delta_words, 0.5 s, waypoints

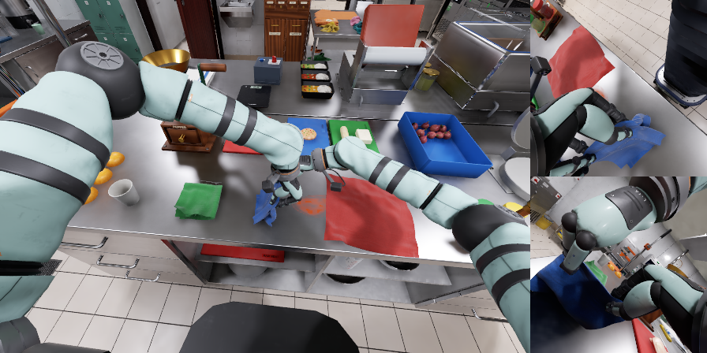R 37 469 384, -50 86 4, -86 -50 7, 0, tips 13 29 105, 19 41 105, 4 41 105. L 29 470 299, -50 86 4, -86 -50 7, 0, tips 12 -27 105, 18 -39 105, 4 -40 106. Base. Head 6 46. Camera 1424, -1 77 64, 100 1 0

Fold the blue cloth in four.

R right 17 down 8 near 1 tipaway 0t501518493i497487494m500495498 L right 16 down 8 near 1 tipaway 0 close 1t502480493i498510495m501507497 B500500500 E501500
